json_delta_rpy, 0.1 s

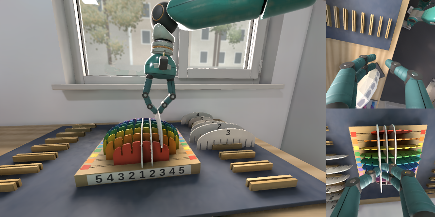R 517 104 149, -2 8 -100, -35 93 8, 0, tips 0 -8 145, 12 8 146, -12 7 147. L 243 477 259, 5 2 -100, -90 -44 -6, 20, tips 0 19 145, 12 -18 147, -12 -18 147. Base. Head 12 12. Camera 189 19 219, 96 20 -21, 21 -98 0

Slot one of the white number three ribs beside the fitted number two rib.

{"right": {"position": {"x": 0.1, "y": 0.0, "z": -2.1}}}
